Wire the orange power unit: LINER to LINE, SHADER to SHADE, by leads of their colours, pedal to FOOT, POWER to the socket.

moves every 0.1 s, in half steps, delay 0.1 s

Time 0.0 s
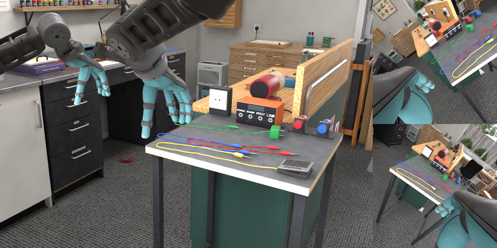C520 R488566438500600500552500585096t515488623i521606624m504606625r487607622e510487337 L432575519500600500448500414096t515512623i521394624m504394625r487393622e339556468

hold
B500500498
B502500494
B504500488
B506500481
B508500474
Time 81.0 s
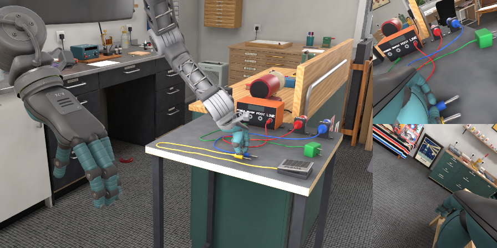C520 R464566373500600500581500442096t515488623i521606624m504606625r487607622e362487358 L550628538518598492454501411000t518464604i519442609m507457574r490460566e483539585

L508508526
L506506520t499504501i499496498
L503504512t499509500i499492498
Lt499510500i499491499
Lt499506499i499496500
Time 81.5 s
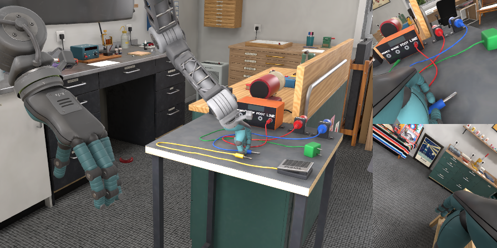C520 R464566373500600500581500442096t515488623i521606624m504606625r487607622e362487358 L552629544517598492455501411007t518469608i518437607m507457574r490460566e483537587

Lt500501499i500499501
Lt500499499
hold
Lt500499500
hold
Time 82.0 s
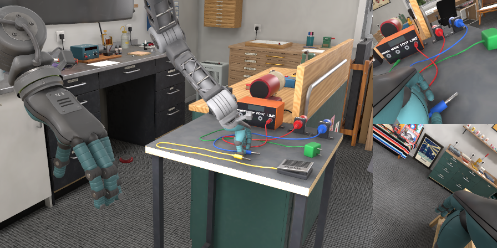C520 R464566373500600500581500442096t515488623i521606624m504606625r487607622e362487358 L552629544518598492455501411014t517474606i517433608m507457574r490460566e483537587

hold
L500502500500494500500
L499504497500486500500
L498504495500482500500
L496506494500480500500
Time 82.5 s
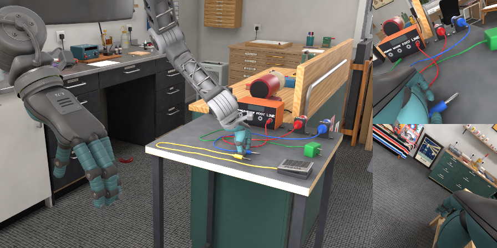C520 R464566373500600500581500442096t515488623i521606624m504606625r487607622e362487358 L552629544518598493459501409013t517473607i517433608m507457574r490460566e483538585

L497508497500482500500
L497510497500488500500
L498508499500494500500
hold
Lt501496501i500505500
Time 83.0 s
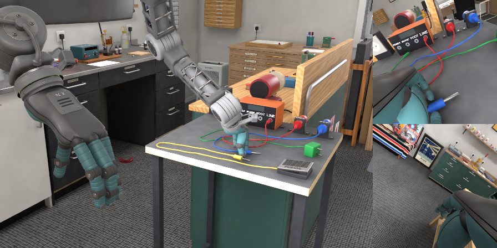C520 R464566373500600500581500442096t515488623i521606624m504606625r487607622e362487358 L552630543519598495471501404012t517472606i518433607m507457574r490460566e481542581

hold
hold
L499508502i501504501
Lt500498501i500504501
Lt500501501i500504501
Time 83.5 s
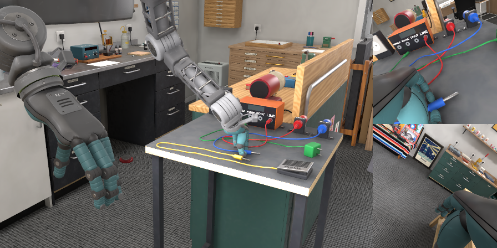C520 R464566373500600500581500442096t515488623i521606624m504606625r487607622e362487358 L552630543519598495471501404007t517469606i518438607m507457574r490460566e481542581

Lt500503500i500505500
Li501505500
Lt500502501i501505500
L497506497500500500500t500500501i500499500
Lt501488496i502509494m500500499r500500499
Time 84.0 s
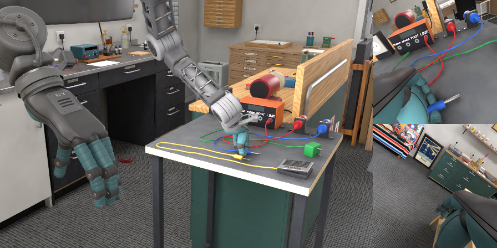C520 R464566373500600500581500442096t515488623i521606624m504606625r487607622e362487358 L552630544519598496471501404005t518471605i519445607m507457574r490460566e481542581

Lt503477489i504518486m500500497r500500497
Lt504471483i505524479
Lt504474484m500500497r500500497
L499500502t504473483i506527479m500500497r500500497e507496503
L499492502m500500497
